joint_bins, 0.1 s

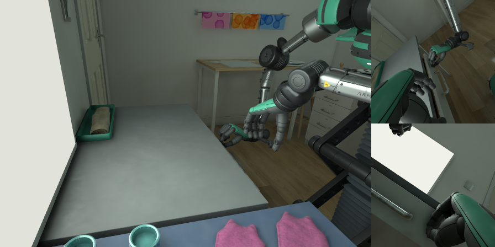R joints 35 53 -105 77 90 83 -19, 414 -284 669, 86 18 -48, 47 10 88, 0, tips 14 37 123, 19 48 122, 6 44 68, -10 41 60, -21 40 55. L joints 57 35 -72 110 70 -59 -20, 381 -38 812, 0 0 -100, -7 100 0, 60, tips 15 -10 124, 21 -84 125, 4 -84 125, -12 -85 122, -28 -87 109. Torso joints 238. Base. Camera 731 447 1089, -22 -89 -39, -97 23 2

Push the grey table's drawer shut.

128 126 129 125 128 129 130 1 128 128 128 128 128 128 128 128 128 128 128 128 128 128 128 128 128 128 128 128 128 128 159 128 128 128 128 128 128 128 128 128 128 128 128 128 128 128 128 128 128 128
